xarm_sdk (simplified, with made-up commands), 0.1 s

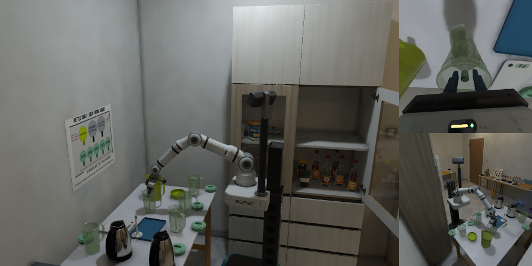R 754 183 142, 28 7 -96, -26 96 -1, 34. Base. Camera -351 2201 1255, 31 -91 -27, -95 -33 -1
arm.set_servo_cartesian([754.3, 183.4, 141.9, -179.5, 16.9, -164.6])
arm.set_gripper_position(259)
base.move(0.0, 0.0, 0.0)

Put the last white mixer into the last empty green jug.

arm.set_servo_cartesian([753.6, 183.1, 148.5, -179.5, 16.9, -164.6])
